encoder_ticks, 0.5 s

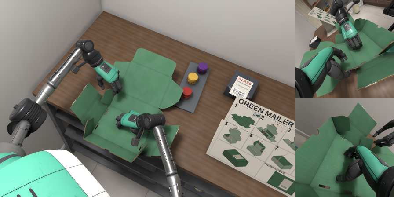R joints 46 11 -47 82 60 -74 -40, 476 71 16, 0 1 -100, 10 100 1, 79, tips 15 -1 124, 21 91 125, 4 94 124, -13 94 121, -28 95 107. L joints 64 29 -34 55 83 -98 -74, 571 220 109, -8 -1 -100, -1 100 -1, 40, tips 15 -19 124, 24 -74 126, 6 -74 125, -10 -40 66, -22 -39 59. Torso joints 270. Base. Camera 39 -180 1124, 48 19 -85, 45 -89 5
2567,2168,1510,2977,2727,1211,1590,79,15,-1,124,21,91,125,4,94,124,-13,94,121,-28,95,107,2779,2376,1661,2671,2988,935,1208,40,15,-19,124,24,-74,126,6,-74,125,-10,-40,66,-22,-39,59,270,0,0,2048

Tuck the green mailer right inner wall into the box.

2562,2166,1504,2959,2723,1216,1583,77,15,1,125,21,92,125,4,93,125,-13,94,121,-28,95,107,2758,2354,1653,2613,2971,975,1152,39,15,-20,124,24,-73,126,6,-74,125,-10,-40,67,-21,-39,59,270,0,0,2048
